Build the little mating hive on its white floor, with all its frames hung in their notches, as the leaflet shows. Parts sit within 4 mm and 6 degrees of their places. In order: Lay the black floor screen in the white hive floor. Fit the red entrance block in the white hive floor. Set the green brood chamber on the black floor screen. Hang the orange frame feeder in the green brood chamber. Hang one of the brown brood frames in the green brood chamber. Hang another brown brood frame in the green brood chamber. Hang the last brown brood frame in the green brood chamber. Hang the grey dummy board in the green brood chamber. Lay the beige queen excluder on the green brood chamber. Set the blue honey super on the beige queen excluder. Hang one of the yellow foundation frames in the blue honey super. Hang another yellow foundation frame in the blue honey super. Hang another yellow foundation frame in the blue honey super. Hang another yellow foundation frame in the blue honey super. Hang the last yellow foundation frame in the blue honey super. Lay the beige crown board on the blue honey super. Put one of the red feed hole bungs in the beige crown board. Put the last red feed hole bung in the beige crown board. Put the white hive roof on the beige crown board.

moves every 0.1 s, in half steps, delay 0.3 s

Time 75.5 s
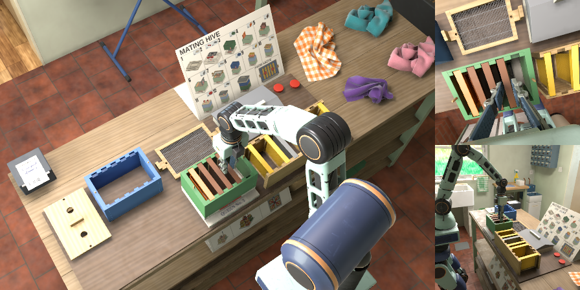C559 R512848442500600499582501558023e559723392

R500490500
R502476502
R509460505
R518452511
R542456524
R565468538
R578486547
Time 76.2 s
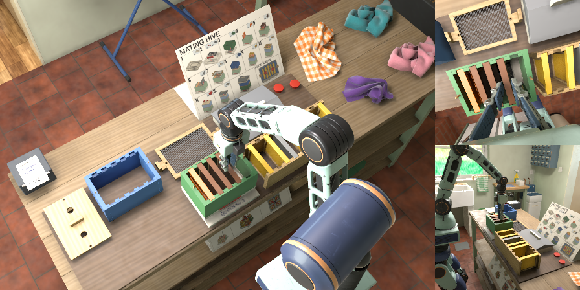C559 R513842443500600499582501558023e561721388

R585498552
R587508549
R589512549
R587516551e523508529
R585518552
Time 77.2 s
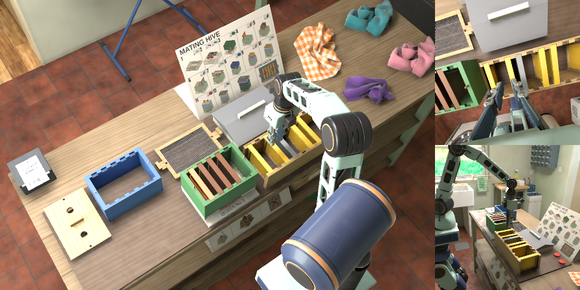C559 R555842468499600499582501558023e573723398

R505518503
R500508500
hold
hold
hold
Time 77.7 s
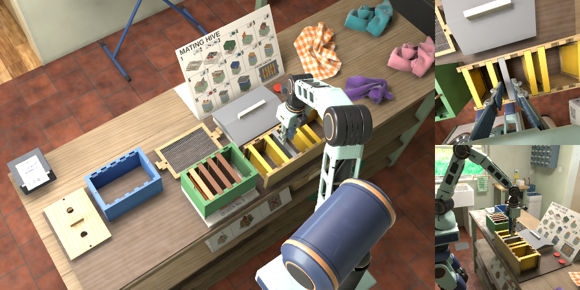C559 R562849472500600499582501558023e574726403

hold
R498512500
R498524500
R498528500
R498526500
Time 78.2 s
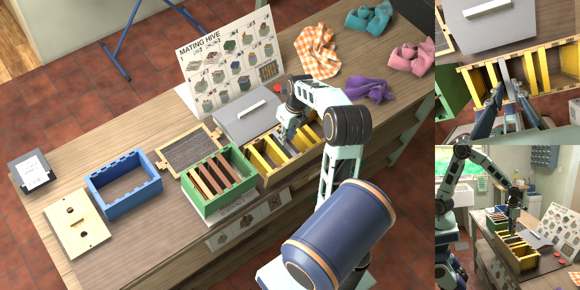C559 R562850472500600499582501558023e574726403

R500518500
R500510500
hold
R500502500
R500500500500500500477
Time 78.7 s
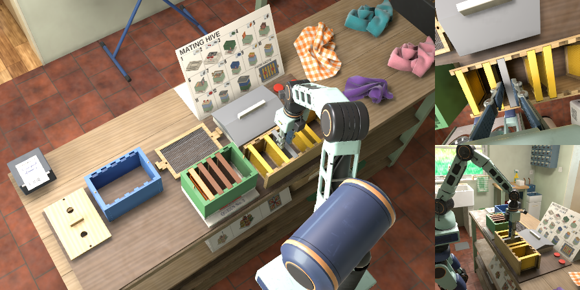C559 R562856472500600499582501558023e573728407

hold
hold
hold
hold
hold
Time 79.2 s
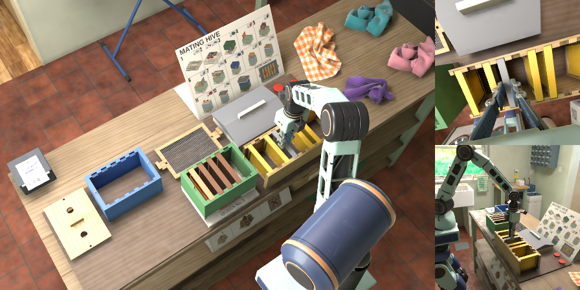C559 R562856472500600499582501558017e573728407

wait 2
R500488500
R500470500
R500444500
R500426500
R500416498
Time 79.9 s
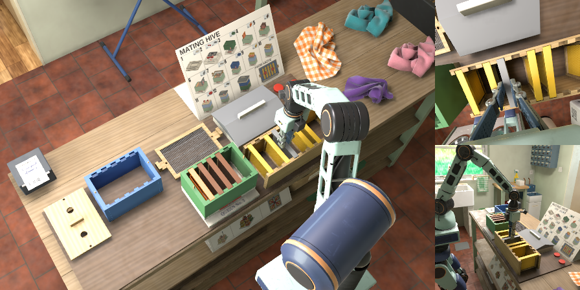C559 R562853472500600499582501558017e573727405

R498412498
R493414495
R482416491
R458426476
R433440462
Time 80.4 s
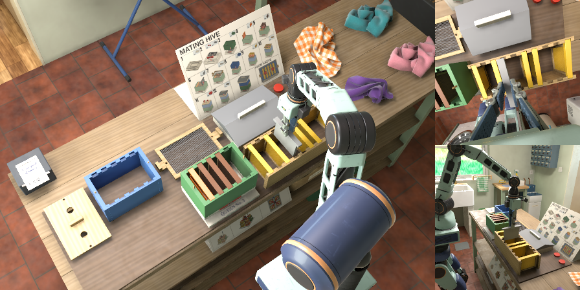C559 R562833471500600500582500558017e574722395

R416456452
R409468449
R405478446
R405486446
R409502447
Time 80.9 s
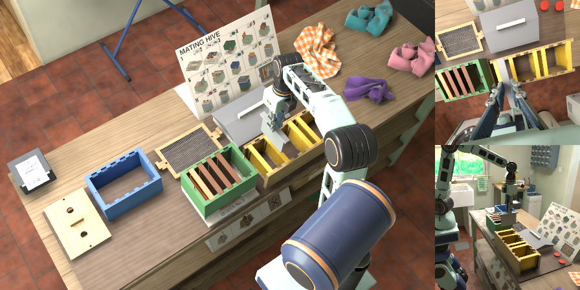C559 R543816461501600500582500558017e571718382

R418520452
R440542467
R467562483
R487582494
R498590500
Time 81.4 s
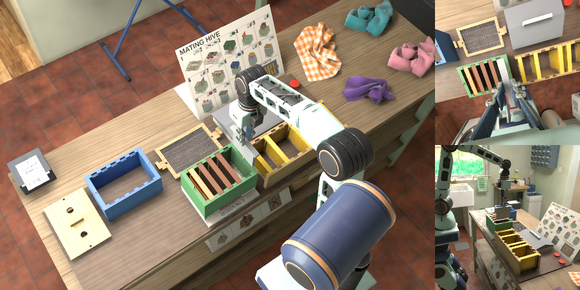C559 R521818449501600500582500558017e567718380

R500584500
R500570500
R500546500
R502526500
R502508500
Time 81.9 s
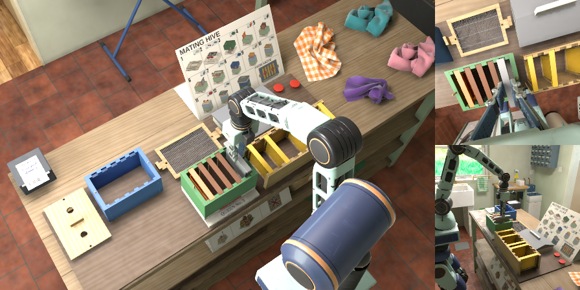C559 R519840448500600499582501558017e563721390

hold
R500500500
hold
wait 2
R500502500
R500506500
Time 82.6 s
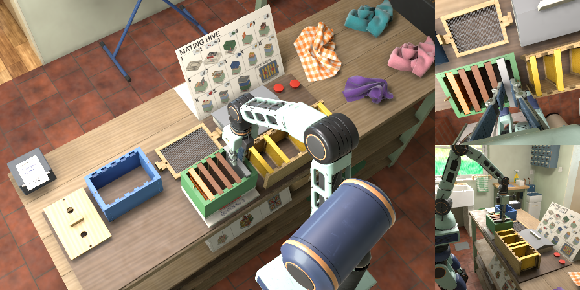C559 R519844448500600499582501558017e562722391

R500508500
R500510500
R500510500
R500510500
R500508500
R500508500e504502510
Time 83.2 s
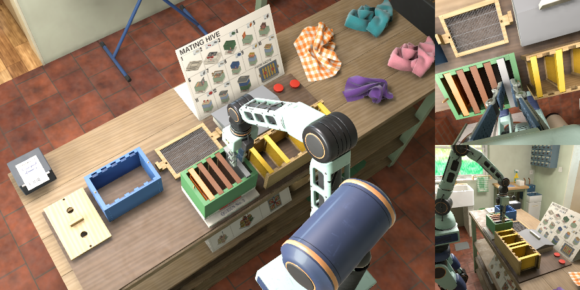C559 R519846448500600499582501558017e562722393

hold
hold
hold
R500500498500500500510
R498500498500500500504
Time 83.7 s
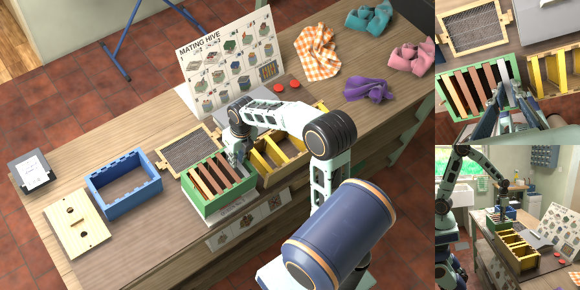C559 R519847448500600499582501558017e562722394

hold
hold
hold
R500488500
R500476500
R500468500500506500500
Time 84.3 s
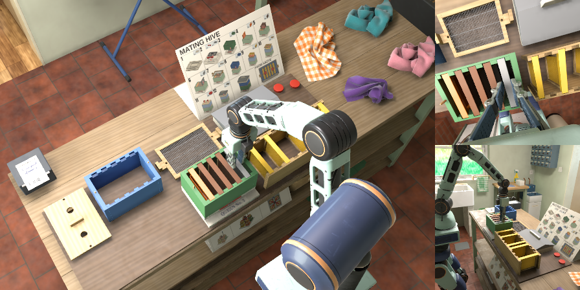C559 R518847447500600499582501558021e562722394

R500464500500512500523
R498454502500522500500
R497442505500532500500
R495440509500536500500
R494446513498538500500
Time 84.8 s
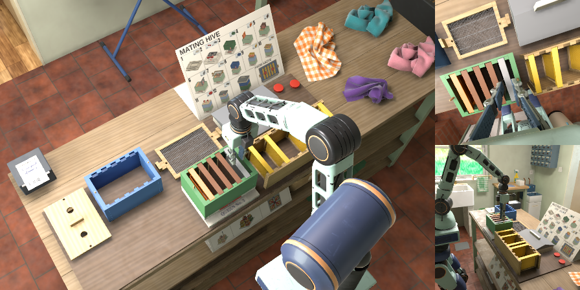C559 R518838448500600499587501550034e564720389

R493458517498538500500
R493466521500538500500
R492478526500538500500
R490488530500538498500
R487498534500538498500
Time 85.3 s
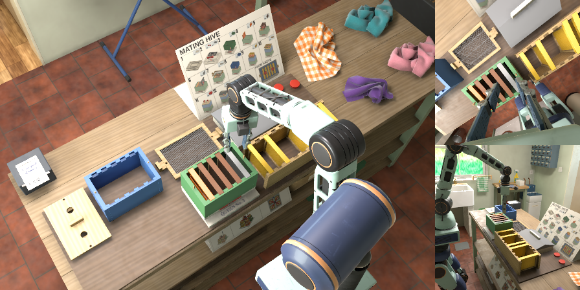C559 R517826451499600499598501520044e565719385

R486508539500538500500
R484520543500538502500
R483528547500538500500
R482540551500538500500
R480550556502538500500
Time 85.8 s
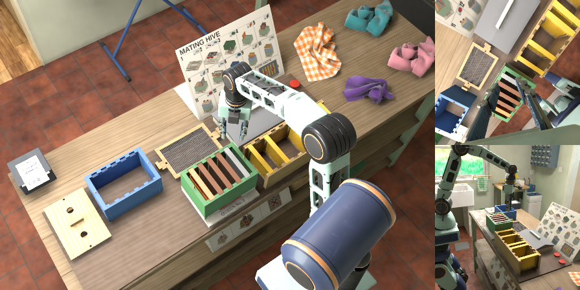C559 R514825460500600499599500484044e561722392

R481556558502538500500
R479560558502538502500
R477566560502540502500
R479568562502540502500
R477572562502538500500
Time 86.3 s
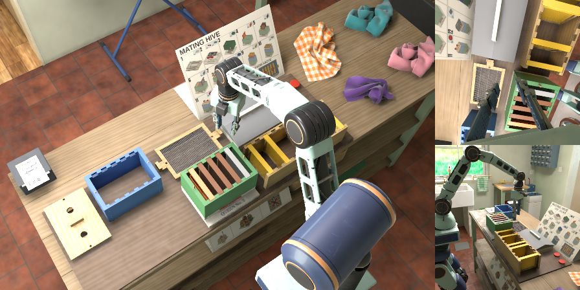C559 R508839476500600499585500447044e552732409

R481574558502536500500
R483572545502528502500
R489564532502520502500
R495542517502512502500
R497524505
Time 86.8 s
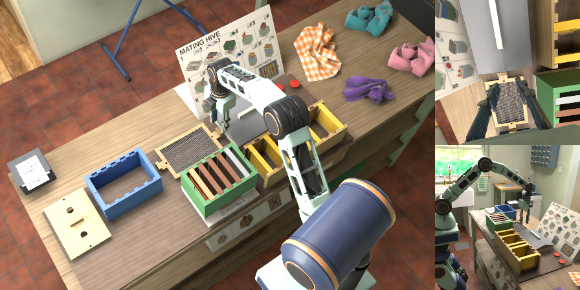C559 R503857490500600499563499423044e543745421

hold
R500504500
hold
hold
hold
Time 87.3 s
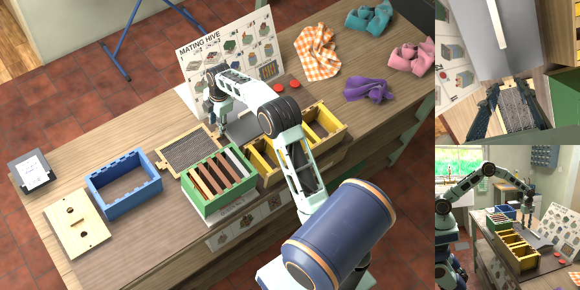C559 R502865493499600500557500418044e540752426

R502510500
R504524499
R504542499
R502548500
R502542500
R500530500e502514512
R500516500
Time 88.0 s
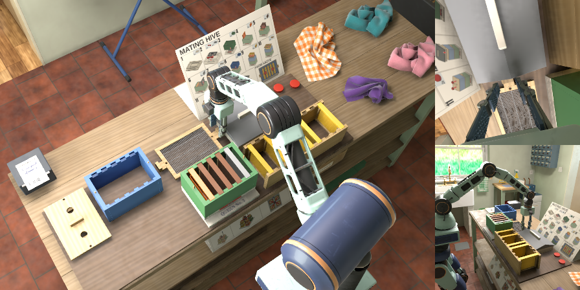C559 R503870493499600500558501418044e540754427

R500510500
hold
hold
R500500500500500500460
R500500500500500500460
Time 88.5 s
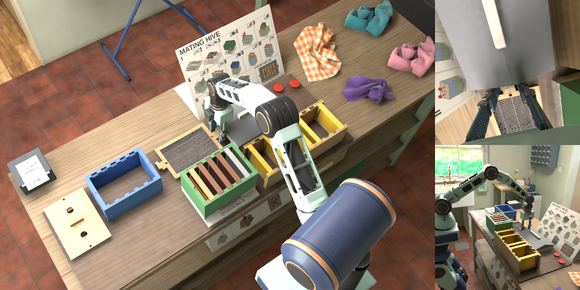C559 R503878493499600500558501418044e539757430

R500500500500500500460
R500500500500500500462
hold
hold
hold
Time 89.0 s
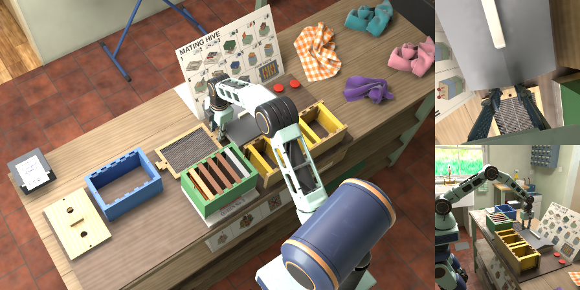C559 R503878493499600500558501418031e539757430

hold
R500486500
R500472500
R500450500
R502432500
R503410495
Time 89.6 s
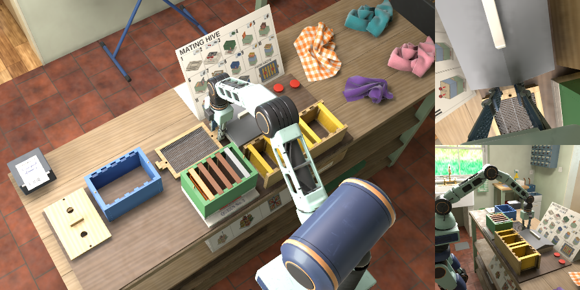C559 R503875493499600500558501418031e540756428

R505398493
R508394487498500500500
R513394480
R521402468
R530410457496500501500
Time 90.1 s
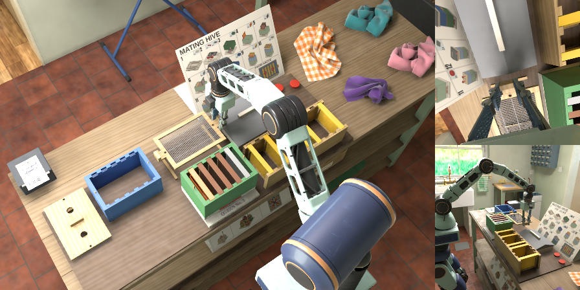C559 R504854492499600501558501418031e543747423

R542430443
R551454427
R558484418
R561506413
R560522416
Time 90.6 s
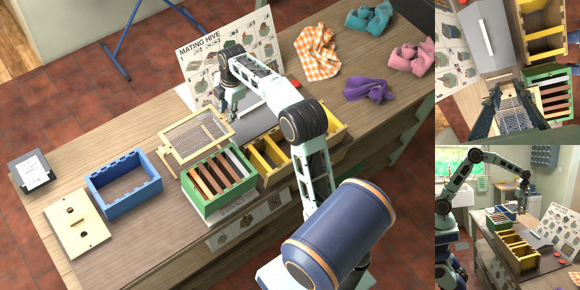C559 R513830479499600500558501418031e553730405

R555530423
R543538441
R527542463
R512534484
R503522495
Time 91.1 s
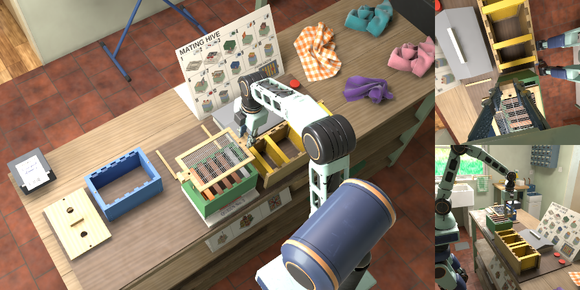C559 R528836458499600500558500419031e562721389

R500508500498500500500
R500502500
hold
hold
hold
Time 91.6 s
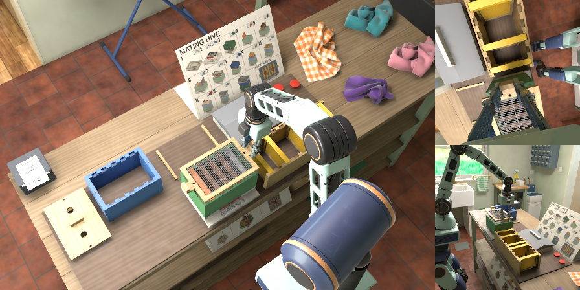C559 R530841455500600498558499419031e561721390

R500504500
R500510500
R500518500
R500522498
R500522498500502502500
R500518500
R500510500
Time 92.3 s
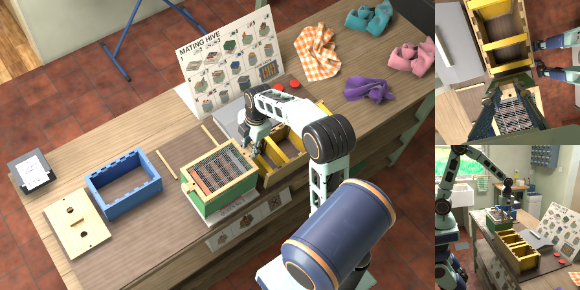C559 R530844455500600498558499419031e561722392

R500506500
hold
R500502500
hold
hold
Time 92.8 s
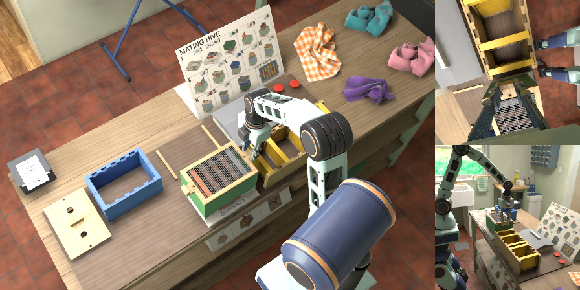C559 R530847455499600499557500418031e560722393

R500502500500500498511
R500500500
hold
hold
hold
R500488500
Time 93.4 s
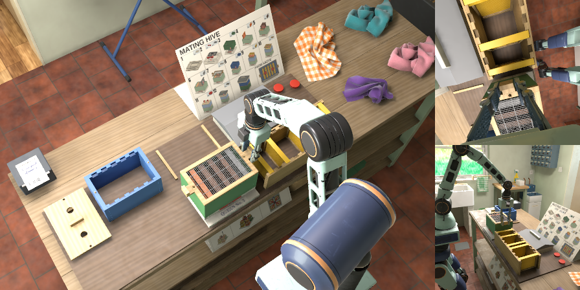C559 R530847455499600499557500418042e560722393

R500472500
R500452500500498500500
R498438498500494500500
R494428499500482500500
R490426500500472500490
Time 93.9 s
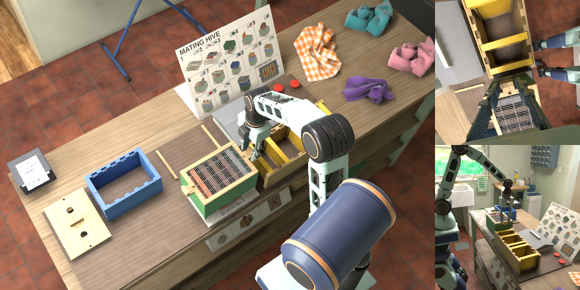C559 R530842455499600499558500418042e561721390

R484430499500466500500
R475438498500464500500
R465448497500464498500
R457460499500464498500
R449470498500464500500
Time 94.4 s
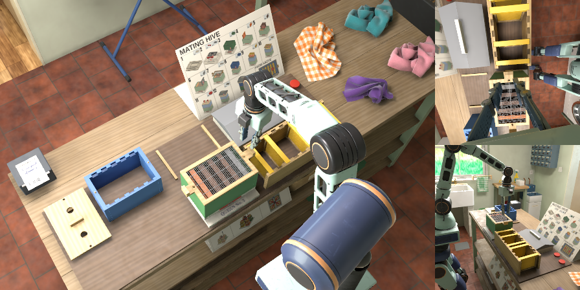C559 R527824455499600500574501433032e564719383

R445480496500462500500
R439490495500462500500
R433498496500464500500
R426508495500464500500e479514532
R420514494500464502500
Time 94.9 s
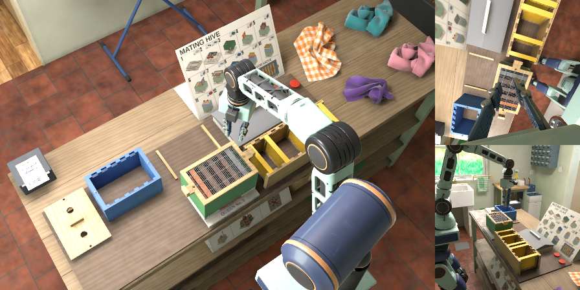C559 R512815454500600500594500466032e561720385

R417522497500464502500
R412528494500464502500
R406536494502464502500
R404540495502464502500
R404542493500462502500
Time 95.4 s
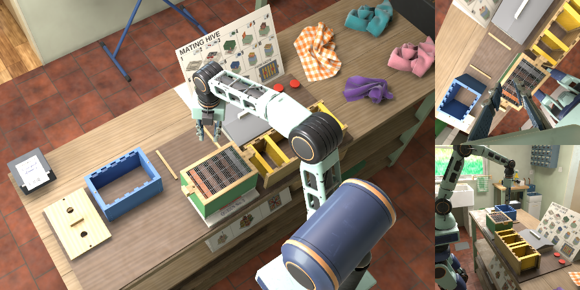C559 R490820453500600499600500499032e552725395

R404542493500462502500
R404544495502464502500
R402548495502464502500
R406552494502464502500
R414552495500468502500
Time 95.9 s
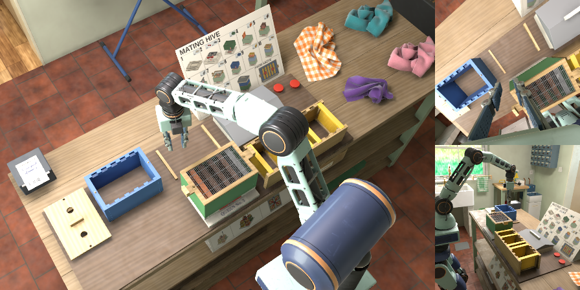C559 R467830451500600500595500530032e539734403

R432550494501474504500
R455546497501482504500
R478534499502492502500
R494520501
R500510502
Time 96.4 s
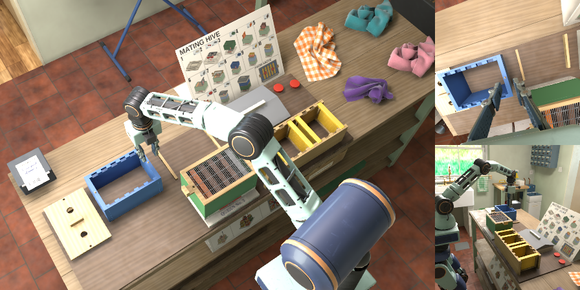C559 R445844450500600500583501556032e522751410

hold
hold
hold
hold
R502510502498500500500
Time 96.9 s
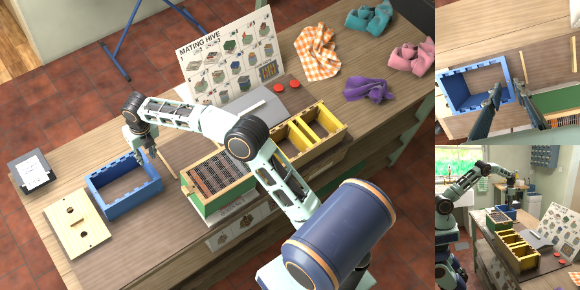C559 R443848450499600501582500558032e519754411

R504522501
R504538501
R502546502
R500550502
R500546500
R500536498
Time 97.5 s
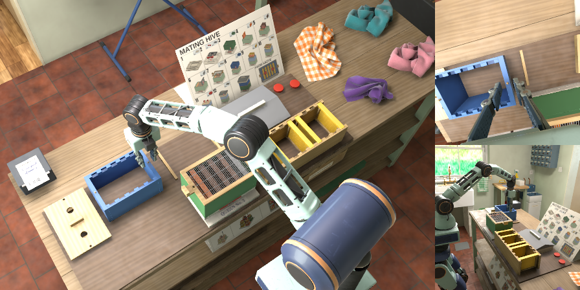C559 R444855450499600500582501558032e519756412

R500524500500500500500
R500514500
R498506500
hold
R500500500
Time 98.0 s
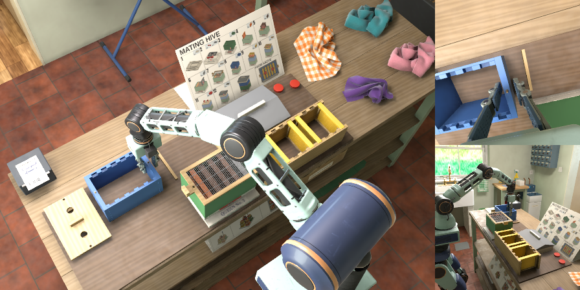C559 R444864450499600499582501558032e517760414

R500500500500500500468
hold
hold
hold
hold
hold
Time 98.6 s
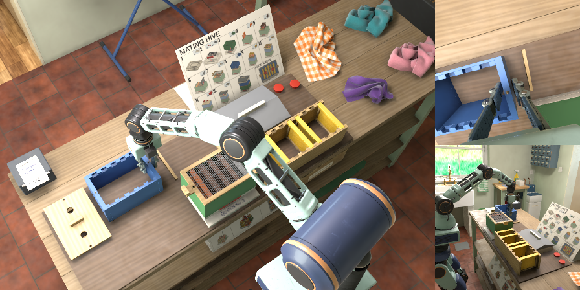C559 R444864450499600499582501558023e517760414

hold
hold
R500488500
R500470500
R502442500
R502420498
